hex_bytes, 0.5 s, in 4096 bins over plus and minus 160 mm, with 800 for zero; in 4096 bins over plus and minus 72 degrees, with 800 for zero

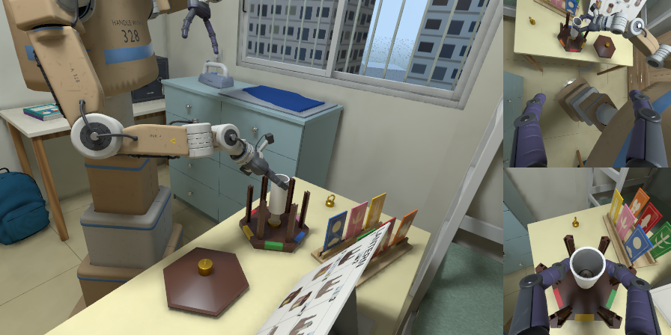R 112 413 736, 70 65 32, 42 0 -91, 44, tips 0 -30 146, 0 31 146. L -158 76 1021, 13 87 -48, -56 -33 -76, 126, tips 0 75 146, 0 -74 147. Base. Camera 597, 3 45 89, 100 -7 0

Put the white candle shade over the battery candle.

6FD7FF8E9800800800C48800800800800800800800800800800800800000800800800800800800800800800
